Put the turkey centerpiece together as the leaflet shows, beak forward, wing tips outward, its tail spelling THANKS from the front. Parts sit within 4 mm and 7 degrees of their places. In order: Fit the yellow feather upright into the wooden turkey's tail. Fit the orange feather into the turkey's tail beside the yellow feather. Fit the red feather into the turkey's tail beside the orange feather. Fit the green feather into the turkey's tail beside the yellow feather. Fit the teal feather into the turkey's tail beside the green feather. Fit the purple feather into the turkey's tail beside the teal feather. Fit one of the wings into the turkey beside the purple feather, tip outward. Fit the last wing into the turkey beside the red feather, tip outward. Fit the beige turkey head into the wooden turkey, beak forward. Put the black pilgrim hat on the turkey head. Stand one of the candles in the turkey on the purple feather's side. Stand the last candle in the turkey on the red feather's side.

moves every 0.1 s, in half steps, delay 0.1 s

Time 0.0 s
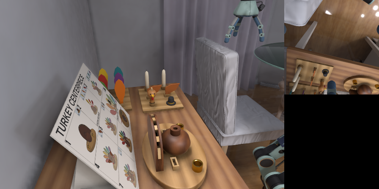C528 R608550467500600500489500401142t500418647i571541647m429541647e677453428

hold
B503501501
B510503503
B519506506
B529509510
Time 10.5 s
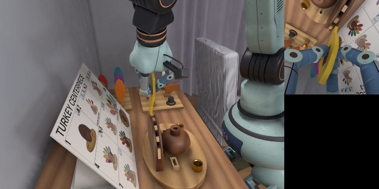C528 R502557360497593538401502487003t500487646i506505644m494505644e569472389

R513510473
hold
hold
hold
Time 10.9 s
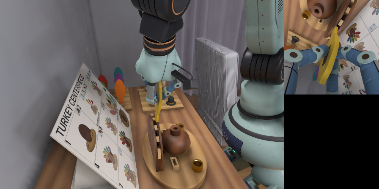C528 R505558355498593538401502489003t500487646i506505644m494505644e568473386

R497500500499502498500
R493502501500504497500
R489504502499502496500
R487506503499502496500
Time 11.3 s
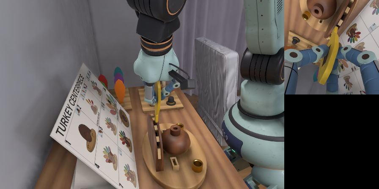C528 R504559355500593537401504490003t500487646i506505644m494505644e567473386

R490506503499502496500
R496508501
R500510503
R500512503
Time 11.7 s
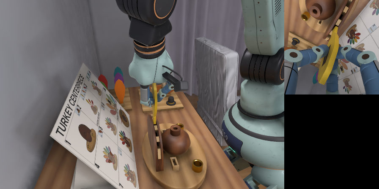C528 R502560355502593536401506491003t500487646i506505644m494505644e565474385

R500512503
R500512503
R500510503
R500510503
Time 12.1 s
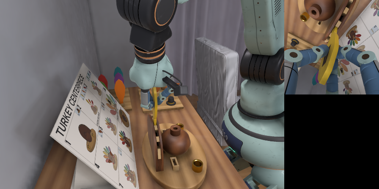C528 R502563356502593537401506491003t500487646i506505644m494505644e564475385

R500510503
R500512503
R501512502
R500512500
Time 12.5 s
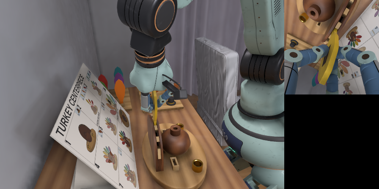C528 R502565356502593537401506491003t500487646i506505644m494505644e564475384

R498510501
R500510503
hold
hold
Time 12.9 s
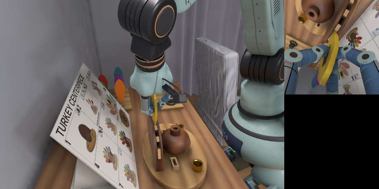C528 R502567357502593537401506491003t500487645i506505643m494505644e563475384

hold
Rt500508497i493495496m507495496
R500500500t500502499i498498499m502498499
Rt500499500i501501500m499501500
Rt500497500i503502500m497502500
Rt500495500i505503500m494503500
R499498498t500484500i514507502m485507502
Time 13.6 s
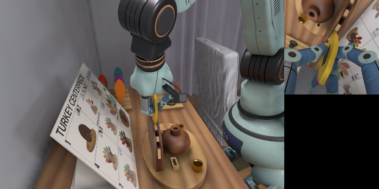C528 R502567357502593536401506491008t500484646i508507644m492507644e563475384

R501474492t500487500i515507502m485507502
R501448483500496497500i513506502m488506502
R498428489496484493500t500498500
R491418502494472490500m497501501
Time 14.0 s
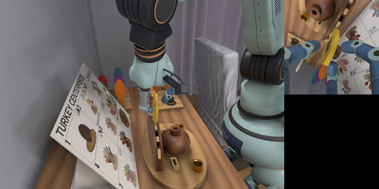C528 R503560354503593536401508488038t500471646i522514646m478514646e564475384

R482420526492468488500
R477430546491468487500
R471448564491466487500m499500500
R469464574492466488500
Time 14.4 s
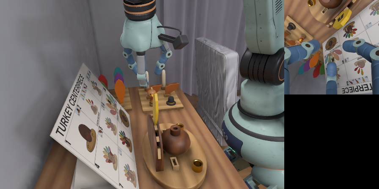C528 R499543361504595531408515464041t500471646i524515646m476514647e568473389

R468480580492466488500
R467492584492464491500i501500501
R468502585492464491500
R469510584492466491500
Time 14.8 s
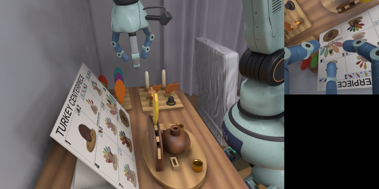C528 R491540379504597525422519440042t500471646i525515647m475514647e570471394

R471518583492466491500
R471524583492464491500
R471530580491464492500
R471534580492464494500
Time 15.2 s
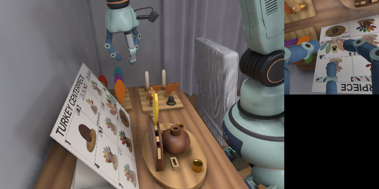C528 R485544397506598520442519421042t500471646i525515647m475514647e567472397

R473538576492464494500
R473542576492464494500
R474544575492466494500
R476546573490464495500
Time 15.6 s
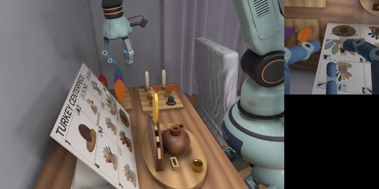C528 R479553414507599514466516407042t500471646i525515647m475514647e561475400

R475550572492464497500
R475552569492464497500
R476556568489464496500
R478558566490464498500
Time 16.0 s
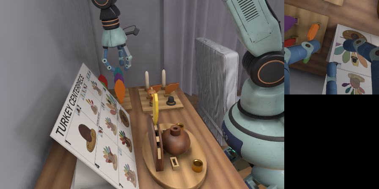C528 R473564429508599508493509401042t500471646i525515647m475514647e552479405

R480554557493470498500
R482548544494476500500
R488530523497486500500
R497510508
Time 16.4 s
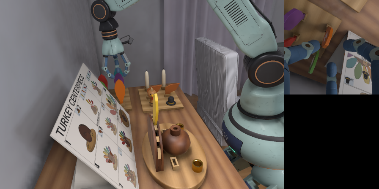C528 R469575440509600504514503401042t500471646i525515647m475514647e543486412

hold
hold
R500526500t500505501i494496500m505497500
R499552498500502500500t500511501i489493500m511494500
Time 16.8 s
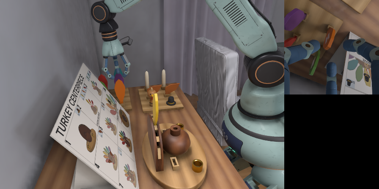C528 R469576441508600504515503401042t500471646i525515647m475514647e542487413

R499556498t500512500i489493499
R500548500t500513500i488494500m511494500
R501534502t500504498i495498498m504498498
R500520500t500507497i491495496m509495496
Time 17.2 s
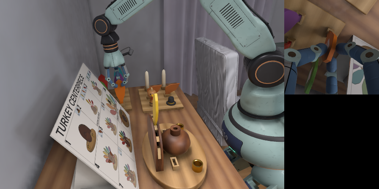C528 R469588441509600504514503401015t500485647i513507647m486508647e539489414

Rt500503499i497498499m503498499
Rt500507498i492495497m508495497
Rt500511495i489492493m511492494
R500498500t500513494i487491491m513491492
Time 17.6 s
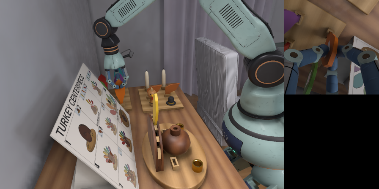C528 R469589441509600504514503401006t500487646i508506645m492506645e538490414

R500480500t500513493m510492493
R502456499501502502500i491491493
R505436488504510502500m509491493
R509424474507520502500m508491494
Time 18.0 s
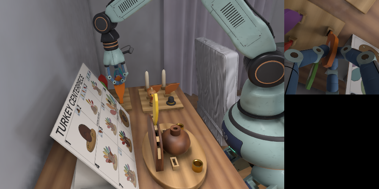C528 R469583440508600505512504401003t500488646i506506644m494506644e540488413

R512428453511526504500t500512494i489492493m510492493
R515436434512532505500
R516448423512534505500
R516458415512534505500
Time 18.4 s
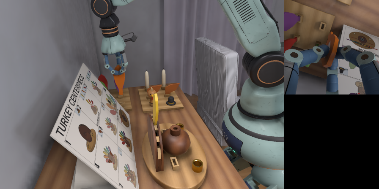C528 R472568429506599512491512401003t500488646i506506644m494505644e549481407

R514466412512534508500
R514472409512534508500
R516478408512534508500
R514482406512536508500
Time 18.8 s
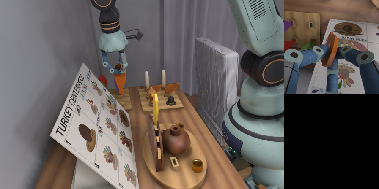C528 R475561410504598520465521409003t500488646i505506644m494505644e556477400

R516486408511534509500
R516488408510534512500
R517490406510534512500
R517492406510534512500
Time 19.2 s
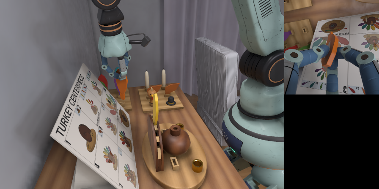C528 R479557390502596529441524423003t500488646i505506644m494505644e559476394

R519496405510534512500
R520496406509532513500
R521498408510532515500
R523500407510534515500
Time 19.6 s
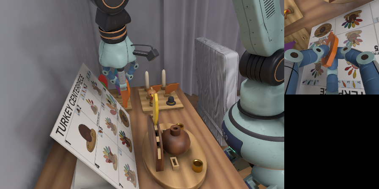C528 R483556369500593536422522442003t500488646i505506644m494505644e558477387

R527500408510532515500
R531502410510532515500
R536506413510532518500
R542508417508530519500
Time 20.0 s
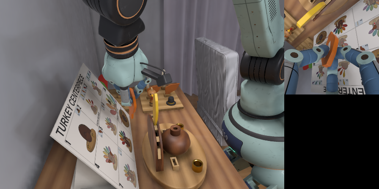C528 R489556349498590544408516464003t500488646i505506644m494505644e556480377

R554514428510530518500
R561518442509528516500
R555520469506520513500i490491493
R545518488502514509500
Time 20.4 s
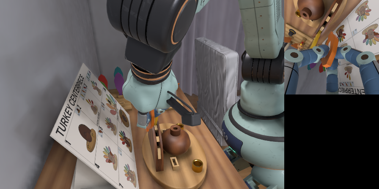C528 R501559335496586551401504485003t500488646i505506644m494505644e557483369

R526510496501508504500
hold
hold
R498500501499500498500
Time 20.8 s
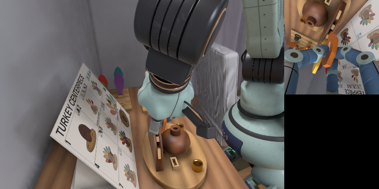C528 R506561334496585552401501490003t500487646i506505644m494505644e559482368

hold
R497504503500502497500
R495508504500502494500
R497510505499502493500
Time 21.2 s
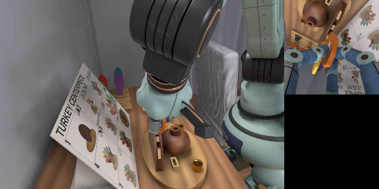C528 R506562335498585552400503491003t500487646i506505644m494505644e559483368

R498508507
R498508507
R498510507
R500510506
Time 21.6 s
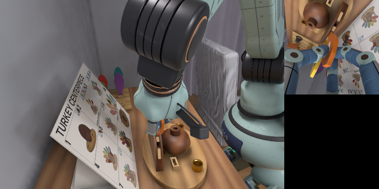C528 R505564336500586551401505491003t500487646i506505644m494505644e557483368

R500508506
R499508508
R499510508
R498510507
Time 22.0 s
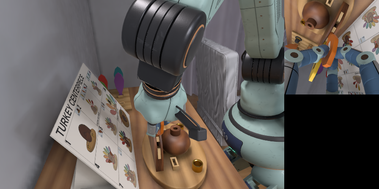C528 R505566338500586551401505491003t500487646i506505644m494505644e557483368

R500508506
R500508506
R500508506
R498510507
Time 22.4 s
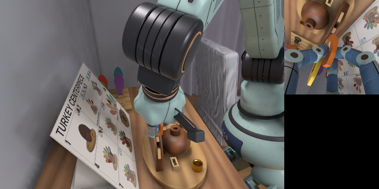C528 R505568339500586551401505491003t500487646i506505644m494505644e557483369

R500508506
R501506504
hold
hold
